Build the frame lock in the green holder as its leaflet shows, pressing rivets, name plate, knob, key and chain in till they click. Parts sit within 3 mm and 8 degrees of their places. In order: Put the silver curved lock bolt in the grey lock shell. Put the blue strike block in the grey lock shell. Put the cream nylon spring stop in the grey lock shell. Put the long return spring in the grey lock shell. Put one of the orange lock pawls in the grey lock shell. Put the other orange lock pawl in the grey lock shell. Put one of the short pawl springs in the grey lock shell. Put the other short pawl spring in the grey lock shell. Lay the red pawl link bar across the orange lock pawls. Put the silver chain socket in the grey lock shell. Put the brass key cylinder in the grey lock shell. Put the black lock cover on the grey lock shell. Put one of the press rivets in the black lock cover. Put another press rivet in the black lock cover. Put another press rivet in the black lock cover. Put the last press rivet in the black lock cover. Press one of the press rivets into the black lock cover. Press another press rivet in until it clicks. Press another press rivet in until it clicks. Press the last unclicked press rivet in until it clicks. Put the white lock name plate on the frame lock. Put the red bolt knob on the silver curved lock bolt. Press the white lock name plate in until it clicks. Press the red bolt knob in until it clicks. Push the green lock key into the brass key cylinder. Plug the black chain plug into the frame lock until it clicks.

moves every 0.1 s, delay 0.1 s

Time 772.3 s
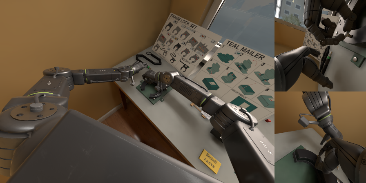C558 R517638359475595518431469565002t513528591i516546591m505538554r491535548l482534544e584588275 L508635383511578561420543459081t513511603i520411604m506410606r491467555l482467550e420585317

hold
hold
hold
Rt501504499
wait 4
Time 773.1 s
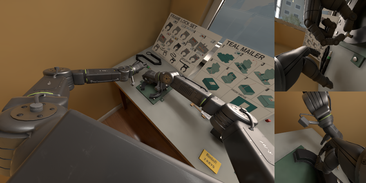C558 R517638359475595518431469565002t514528591i516546591m505538554r491535548l482534544e584588275 L508635383511578562420543459081t513511603i520411604m506410606r491467555l482467550e420585317

hold
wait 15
Rt502504498i501496497
hold
hold
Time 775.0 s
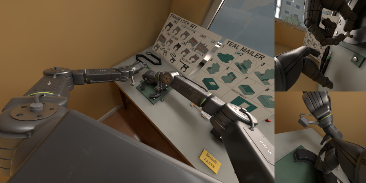C558 R517638359475595518431469565002t515528591i516546591m505538554r491535548l482534544e584588275 L508635383511578562420543459081t513511603i520411604m506410606r491467555l482467550e420585317

hold
hold
R500500498
R501501498
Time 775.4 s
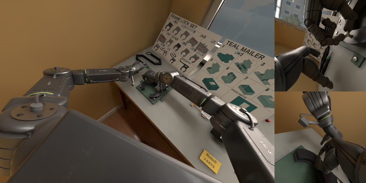C558 R517638359475595518431469565001t515528591i516546591m505538554r491535548l482534544e584588275 L508635383511578562420543459081t513511603i520411604m506410606r491467555l482467550e420585317

R501502498
hold
R500501498
hold
